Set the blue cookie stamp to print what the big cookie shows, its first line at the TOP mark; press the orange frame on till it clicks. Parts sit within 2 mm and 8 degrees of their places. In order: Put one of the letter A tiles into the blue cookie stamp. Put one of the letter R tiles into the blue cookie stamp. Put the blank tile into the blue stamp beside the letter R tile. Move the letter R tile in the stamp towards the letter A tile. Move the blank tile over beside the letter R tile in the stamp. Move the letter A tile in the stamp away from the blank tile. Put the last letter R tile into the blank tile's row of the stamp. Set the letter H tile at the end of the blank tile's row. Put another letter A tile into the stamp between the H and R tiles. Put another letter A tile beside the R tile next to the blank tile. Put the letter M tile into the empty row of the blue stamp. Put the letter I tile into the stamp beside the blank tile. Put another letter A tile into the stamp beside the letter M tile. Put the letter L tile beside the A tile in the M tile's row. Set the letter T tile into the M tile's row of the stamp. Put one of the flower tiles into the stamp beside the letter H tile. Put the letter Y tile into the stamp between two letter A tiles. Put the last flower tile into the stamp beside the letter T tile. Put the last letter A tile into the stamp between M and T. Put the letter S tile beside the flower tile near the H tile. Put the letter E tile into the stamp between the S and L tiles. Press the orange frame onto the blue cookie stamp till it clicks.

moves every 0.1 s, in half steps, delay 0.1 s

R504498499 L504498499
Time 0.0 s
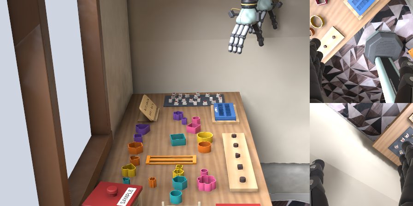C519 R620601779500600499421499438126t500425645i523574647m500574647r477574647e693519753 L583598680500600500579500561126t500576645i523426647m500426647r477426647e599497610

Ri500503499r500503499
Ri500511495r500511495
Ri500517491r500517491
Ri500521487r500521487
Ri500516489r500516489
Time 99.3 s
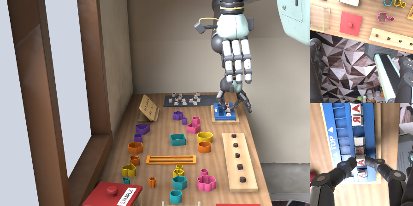C519 R567670701496598521599506491011t500484645i523587641m500512647r477587640e569567752 L543580531500600500492500600126t500576645i523426647m500426647r477426647e610479506

hold
R504500496
R506500496498500499500
R505504503481500493500
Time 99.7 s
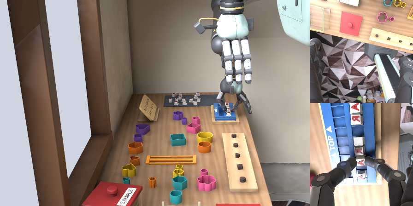C519 R568670701496598521599506491011t500484645i523587641m500512647r477587640e568567751 L543580531500600500492500600126t500576645i523426647m500426647r477426647e610479506

R502508510464498486500m500495499r500500501
R499504511469498491500t500502499m500499499
R500502504486498497500t500499500m500501500r500499500
R500502500r500499500
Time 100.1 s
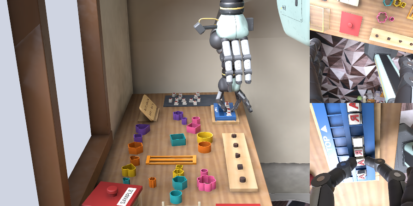C519 R568671701502600506600499491011t500484645i523587641m500512647r477588640e580560761 L543580531500600500492500600126t500576645i523426647m500426647r477426647e610479506

Rm500501500
Rt500498501m500501500
Rt500496501m500502500
Rt500494501m500504500
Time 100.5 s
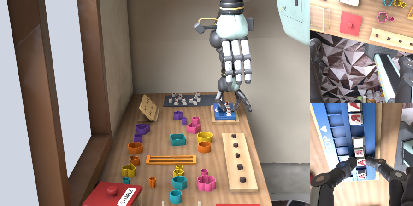C519 R567671702502600502600498492013t500484644i523587641m500514647r477586641e581559762 L543580531500600500492500600126t500576645i523426647m500426647r477426647e610479506

Rt500493501
Rt500493501
Rm500501500
Rt500494501
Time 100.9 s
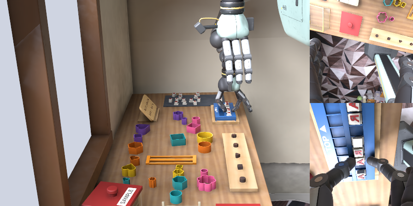C519 R568671702502600502600498492018t500481644i523587641m500517647r477586641e581559762 L543580531500600500492500600126t500576645i523426647m500426647r477426647e610479506

R500500500m500499500
R500496500t500500501
R500492500t500504500
Ri500505497m500501500r500506497
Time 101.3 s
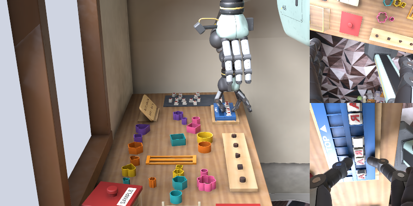C519 R567671702502600502600498492024t500476645i523587641m500517647r477586641e581559762 L543580531500600500492500600126t500576645i523426647m500426647r477426647e610479506

Ri500510493r500510494
Ri500511492r500511492
Ri500510492r500509493
R503498499r500507494
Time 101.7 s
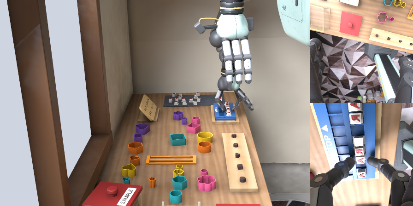C519 R567670702502600502600498492020t500480645i523595635m500518647r477595635e581559762 L543580531500600500492500600126t500576645i523426647m500426647r477426647e610479506

R503486499i500504496
R502474501
R486476515499502502500i500502499
R464486531500504500500r500501499
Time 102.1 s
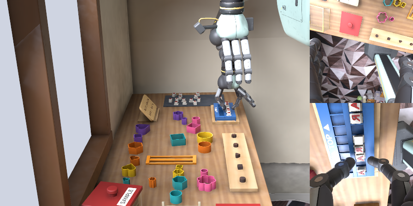C519 R567669702502600502600498492020t500480645i523601630m500518647r477601630e582558763 L543580531500600500492500600126t500576645i523426647m500426647r477426647e610479506

R438494552498504499500
R419498571499506497500
R407498581499508497500
R407498583498508499500
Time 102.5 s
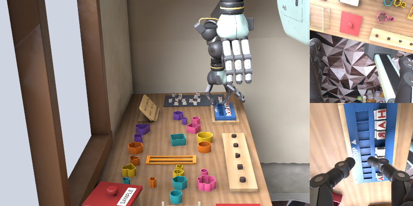C519 R557666710502600501599498489020t500480645i523603629m500518647r477602629e585554765 L543580531500600500492500600126t500576645i523426647m500426647r477426647e610479506

R407498581500506500500
R408498579501506498500
R407498578501508498500e460498482
R407498578500508500500e455502477
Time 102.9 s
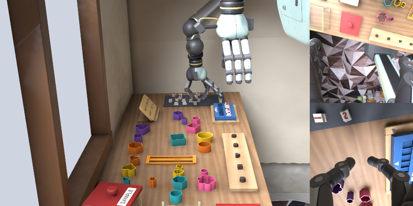C519 R534666731505600500599495483020t500480645i523603629m500518647r477602629e582553764 L543580531500600500492500600126t500576645i523426647m500426647r477426647e610479506

R417502570500506500500
R434510559500506500500
R457518541
R474524525502502501500
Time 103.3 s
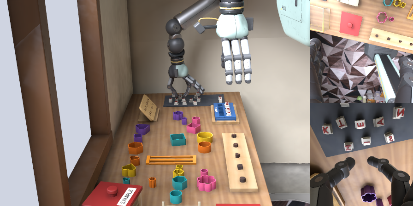C519 R516667746506600499597494478020t500480645i523603629m500518647r477602629e573554759 L543580531500600500492500600126t500576645i523426647m500426647r477426647e610479506

R490518511
R498506504
hold
R503498499
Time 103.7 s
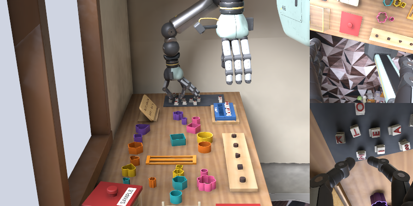C519 R512671749505600499597495478020t500480645i523603629m500518647r477602629e569557756 L543580531500600500492500600126t500576645i523426647m500426647r477426647e611479506

hold
R502508496
R502522496498502499500
R502522496
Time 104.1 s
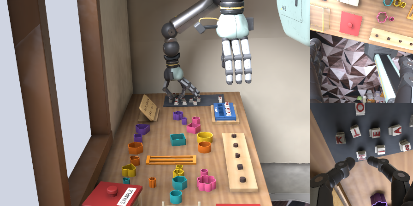C519 R512671749505600500597495478020t500480645i523603629m500518647r477602629e569557756 L543580531500600500492500600126t500576645i523426647m500426647r477426647e610479506

R501516498t500502500m500499500
R503508499t500505500m500495500
R503502499t500505500
Rt500502499m500498499
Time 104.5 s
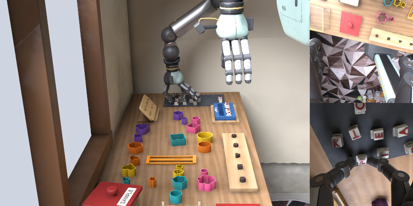C519 R512676749506600499597494477019t500481645i523603629m500518647r477602629e568559754 L543580531500600500492500600126t500576645i523426647m500426647r477426647e610479506

Rt500505498i500497503m500493497r500498502
Ri500494505r500496504
Ri500494505r500494505
R503494499i500495504m500495499r500494505
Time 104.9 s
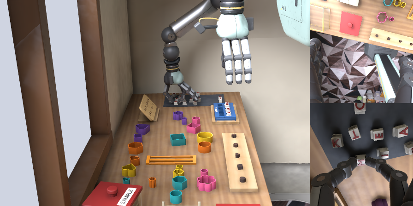C519 R512676749506600499597494477011t500484644i523601630m500513646r477602630e568559754 L543580531500600500492500600126t500576645i523426647m500426647r477426647e610479506

R503488499i500494504r500494505
R503478499i500494504r500494505
R504468497
R515456488498498499500i500494503r500498501
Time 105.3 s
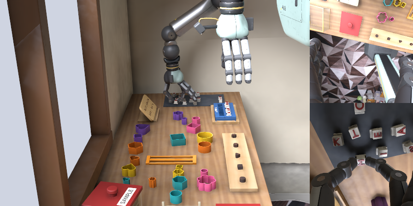C519 R512674749506600499597494477011t500485644i523593637m500513646r477594636e569558755 L543580531500600500492500600126t500576645i523426647m500426647r477426647e610479506

R532450472496496500500i500495503r500501499
R555460454494496499500
R574478439490494497500r500498501
R582492432488492496500
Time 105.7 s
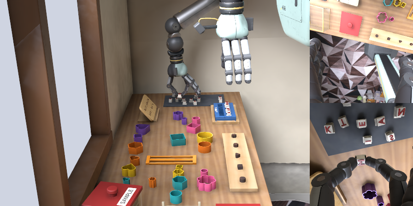C519 R519665743506600496598493479011t500485644i523587640m500513646r477593637e576553761 L543580531500600500492500600126t500576645i523426647m500426647r477426647e610479506

R583496430488492496500
R582498432488494496500r500496502
R583500430488494496500
R583500430488492496500
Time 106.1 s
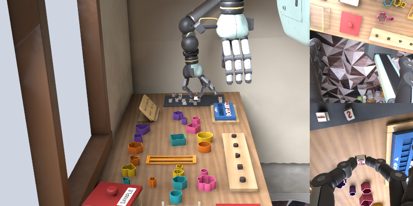C519 R536664728509599489598490485011t500485644i523587640m500513646r477589639e585551765 L543580531500600500492500600126t500576645i523426647m500426647r477426647e610479506

R580498431489492495500
R571500440489494495500
R559504449490496497500
R542508465495496497500
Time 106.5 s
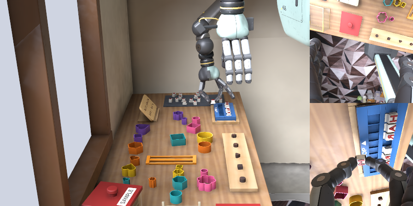C519 R553664713513597481599486492011t500485644i523587641m500513646r477587640e589551767 L543580531500600500492500600126t500576645i523426647m500426647r477426647e610479506

R526512480496498498500
R512508490
R506502496498500499500
hold
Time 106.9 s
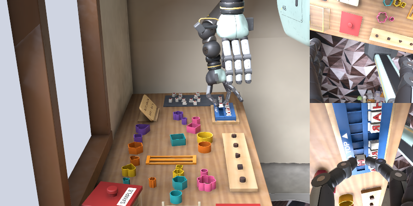C519 R559666708514597479599484493011t500485644i523587641m500513646r477587640e590552767 L543580531500600500492500600126t500576645i523426647m500426647r477426647e610479506

hold
R500510500499498497500e483500494
R499520497498498495500e474506489
R496518498e484512492
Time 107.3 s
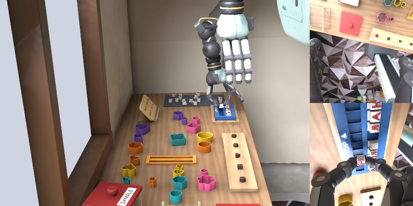C519 R560666708515597478598484494011t500485644i523587641m500513646r477587640e589552767 L543580531500600500492500600126t500576645i523426647m500426647r477426647e610479506

R501512498e495508497
R502506501
hold
R499500502
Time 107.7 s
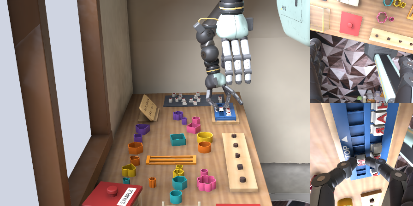C519 R559670707517596478598481495011t500485644i523587641m500513646r477587640e587554766 L543580531500600500492500600126t500576645i523426647m500426647r477426647e610479506

R498500504502500501500
R501502498521498504500
R505504491538496510500t500502499m500495498
R503502490529498508500t500501500m500498499
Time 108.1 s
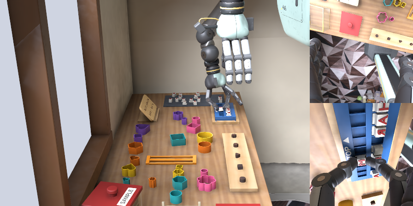C519 R559671708516597484598483494011t500486644i523587641m500514646r477587640e585555765 L543579531500600500492500600126t500576645i523426647m500426647r477426647e610479506

R500500496512500504500t500499500m500499500
R500500500m500501500
Rt500498500
Rt500498500
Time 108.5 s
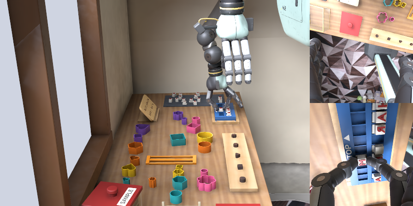C519 R559671707512599497599487493012t500485644i523587641m500515647r477587640e580557762 L543580531500600500492500600126t500576645i523426647m500426647r477426647e610479506

Rt500496501m500502500
Rt500495501
hold
Rt500495501m500502500
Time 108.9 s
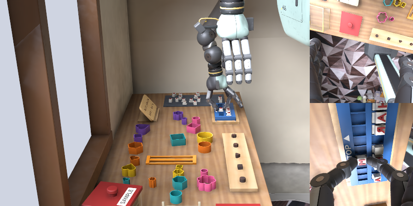C519 R559671707512599497599487493014t500484644i523587641m500516647r477587640e580557762 L543580531500600500492500600126t500576645i523426647m500426647r477426647e610479506

hold
R500500500t500496501
Rt500496501m500502500
R500496500m500501500
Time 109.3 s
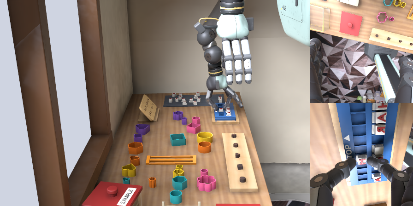C519 R559671707512599497599487493018t500482644i523587641m500517646r477587640e580557762 L543580531500600500492500600126t500576645i523426647m500426647r477426647e610479506

R500492500
Rt500499500i500504498r500504498
Rt500501500i500510494r500510494
Ri500511492r500511492
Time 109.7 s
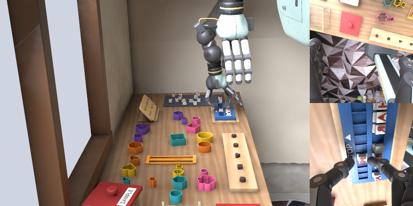C519 R558670707512599497599487493022t500479645i523588640m500518646r477588640e580557762 L543580531500600500492500600126t500576645i523426647m500426647r477426647e610479506

Ri500509493r500509493
R503496499r500507494
R503484499i500507494
R498474504
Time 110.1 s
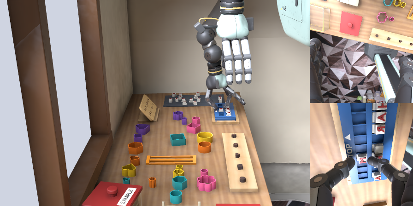C519 R559670707512599497599487493021t500480644i523597634m500518646r477599632e581557763 L543580531500600500492500600126t500576645i523426647m500426647r477426647e610479506

R484478519i500504496
R468490537501502503500r500501499
R449498561503506504500
R433498580503508504500
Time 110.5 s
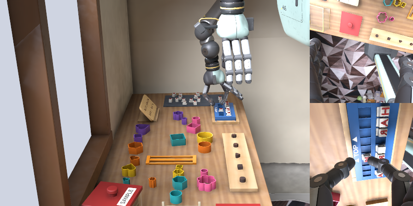C519 R555666711512599497599488492021t500480644i523602630m500518646r477602630e583554764 L543580531500600500492500600126t500576645i523426647m500426647r477426647e610479506

R426498588503508504500
R426498588503508504500
R424498587502506505500
R428498585504506506500
